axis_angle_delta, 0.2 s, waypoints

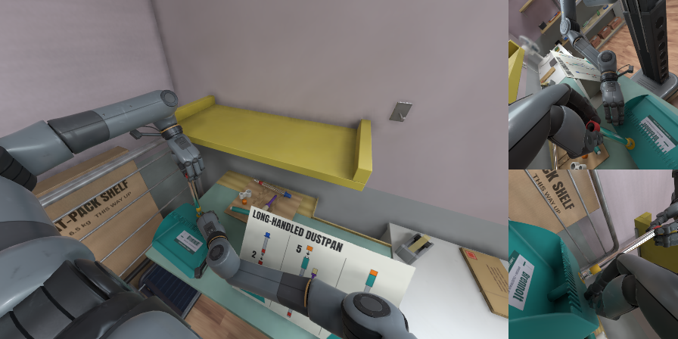R 404 390 917, 54 36 -76, 25 79 56, 0, tips 14 48 120, 24 52 125, 6 54 126, -13 47 121. L 425 463 1115, 2 10 -100, 11 99 10, 9, tips 17 -34 122, 25 -62 124, 6 -59 124, -13 -55 121. Head 29 38. Camera 123 39 1506, 69 38 -61, 48 -88 0

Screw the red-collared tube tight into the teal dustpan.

right position: 0.2 0.0 -1.1; rotation: -0.79 0.61 0.00 0.9; thumb: 0.4 -0.2 0.1; index: -0.1 -0.7 -0.3; middle: 0.0 -0.7 -0.3; ring: 0.0 0.0 0.0
left position: 0.1 0.1 -0.2; rotation: 0.00 0.02 -1.00 18.0; gripper: 0.0; thumb: 0.6 -3.5 -1.8; index: -0.2 2.4 -1.1; middle: 0.0 1.1 -0.5; ring: -0.1 -0.1 0.0
